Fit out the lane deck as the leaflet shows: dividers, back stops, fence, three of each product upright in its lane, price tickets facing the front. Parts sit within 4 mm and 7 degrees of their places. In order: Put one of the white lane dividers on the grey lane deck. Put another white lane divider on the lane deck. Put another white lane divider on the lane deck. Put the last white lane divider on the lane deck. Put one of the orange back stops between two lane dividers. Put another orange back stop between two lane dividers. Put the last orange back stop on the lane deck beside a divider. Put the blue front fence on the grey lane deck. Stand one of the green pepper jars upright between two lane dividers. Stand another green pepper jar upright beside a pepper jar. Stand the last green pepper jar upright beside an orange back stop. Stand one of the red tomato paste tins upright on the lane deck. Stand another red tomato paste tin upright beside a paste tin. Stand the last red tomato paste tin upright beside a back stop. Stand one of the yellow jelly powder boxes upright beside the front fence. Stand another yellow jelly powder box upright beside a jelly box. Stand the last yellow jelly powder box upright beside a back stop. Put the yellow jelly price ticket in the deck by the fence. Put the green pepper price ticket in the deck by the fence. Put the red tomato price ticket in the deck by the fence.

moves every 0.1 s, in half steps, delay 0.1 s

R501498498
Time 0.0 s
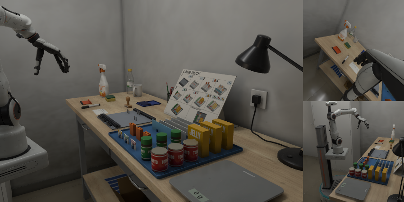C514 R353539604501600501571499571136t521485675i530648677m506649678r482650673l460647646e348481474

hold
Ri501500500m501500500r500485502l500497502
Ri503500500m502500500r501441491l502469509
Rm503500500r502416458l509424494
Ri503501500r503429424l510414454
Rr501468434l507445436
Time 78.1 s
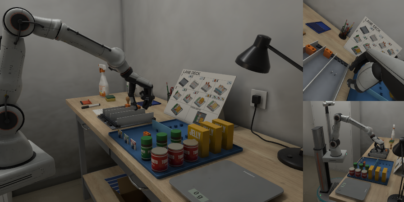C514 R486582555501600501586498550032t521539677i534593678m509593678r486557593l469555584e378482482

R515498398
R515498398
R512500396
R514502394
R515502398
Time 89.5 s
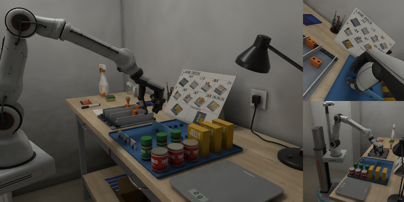C514 R501582537501600500587499550031t521540677i533592678m509593678r486557594l470555585e384483480

R549508422
R541514437
R526520455
R516520472
R507512486
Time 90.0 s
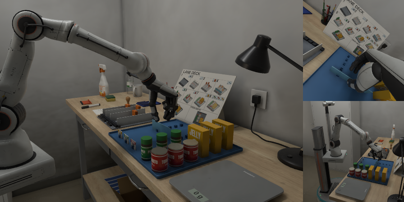C514 R513586518500600500586500550031t521540677i533592678m509593678r486557594l470555585e392486477

hold
hold
hold
hold
hold
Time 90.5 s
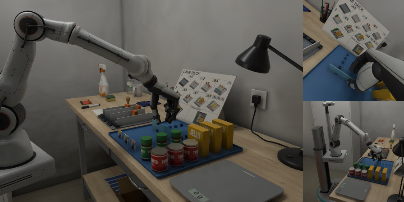C514 R514588516501600499587500550031t521540677i533592678m509593678r486557594l470555585e393486477

R496500501
hold
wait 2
R498502499500498502500
R498508500
R500514500
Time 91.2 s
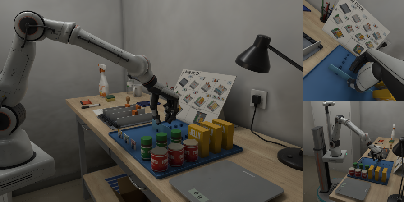C514 R514588516500600499586500551031t521540677i533592678m509593678r486557594l470555585e394486477

R500516498
R498516499
R498516499
R498514500
R498510500
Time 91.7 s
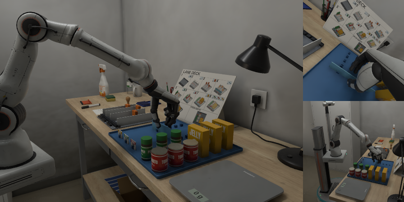C514 R514593516500600499586501551031t521540677i533592678m509593678r486557594l470555585e396487477

R498504499
hold
hold
hold
Rt500505500i500495500m500494500
hold
